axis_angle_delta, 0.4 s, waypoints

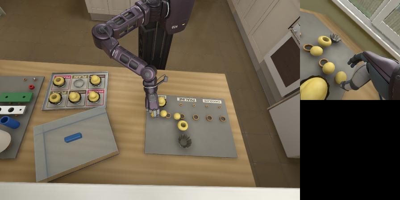R 501 -350 76, 9 6 -99, 94 -34 7, 50, tips 12 8 104, 20 71 106, 6 70 105, -8 33 55, -18 33 50. Base. Camera 754 -566 770, -40 28 -87, 46 89 7

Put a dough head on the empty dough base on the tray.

position: 0.0 0.0 -4.1; gripper: 5.0; thumb: 0.0 -0.1 0.0; index: 0.0 0.1 0.0; middle: 0.0 0.0 0.0; ring: 0.0 0.0 0.0; little: 0.0 0.0 0.0
base: 0.0 0.0 0.0
